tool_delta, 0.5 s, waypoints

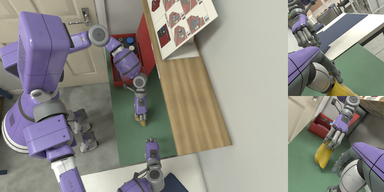R 122 951 75, 1 98 21, 4 -21 98, 29, tips 15 25 125, 21 69 126, 4 69 125, -13 70 121. L 69 986 262, 2 99 -15, -13 16 98, 0, tips 9 -62 113, 23 -50 122, 4 -74 125, -12 -74 122. Base. Camera 1113, 10 93 36, 99 -11 0

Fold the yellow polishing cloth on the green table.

R500500500500500500501t500500500i500501500m500501500 L500507527509500500500t511485489i496514493m500501500 B500500500
